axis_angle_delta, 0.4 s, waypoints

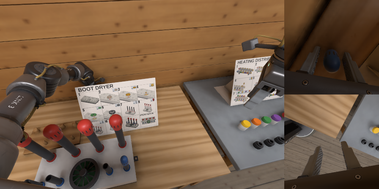R 408 -271 423, 0 0 -100, 84 -54 0, 40. L 666 390 27, 11 -14 -98, -77 -64 1, 48. Base. Camera 130 11 693, 68 10 -73, 14 -99 0

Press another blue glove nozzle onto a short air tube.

right position: 0.0 0.0 0.0
left position: 0.0 0.0 0.0; rotation: 0.06 -0.06 -1.00 0.5; gripper: 0.8
base: 0.0 0.0 0.0
